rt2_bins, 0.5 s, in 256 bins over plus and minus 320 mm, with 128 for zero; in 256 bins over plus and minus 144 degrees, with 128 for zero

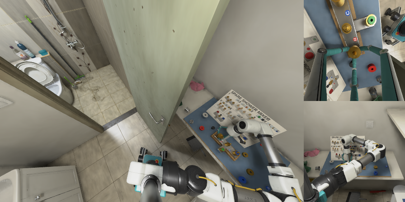R 359 -548 932, 0 1 -100, 7 100 1, 36, tips 0 -24 198, 21 13 198, -21 12 199. Base. Camera 91 -2 1831, 50 8 -86, 15 -99 -1

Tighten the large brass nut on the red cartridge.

0 128 128 128 128 128 121 224 128 128 128 128 128 128 128 128 128 128 128 128
